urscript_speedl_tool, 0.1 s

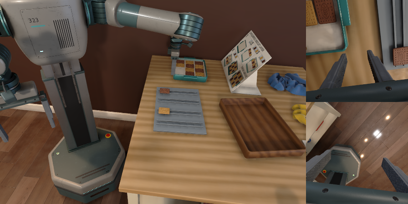R -390 510 451, 0 100 0, -88 0 -47, 128. L 153 682 1141, 1 100 4, -10 4 -99, 51. Base. Camera 774, 2 64 77, 100 -3 0

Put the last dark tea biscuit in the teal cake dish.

speedl(in_tool([0.000, 0.000, 0.000, 0.00, 0.00, 0.00]), a=5) # right
rq_move(0) # right
speedl(in_tool([-0.070, 0.218, 0.006, -0.04, -0.01, 0.00]), a=5) # left
rq_move(153) # left
set_base([0.000, 0.000, 0.00])
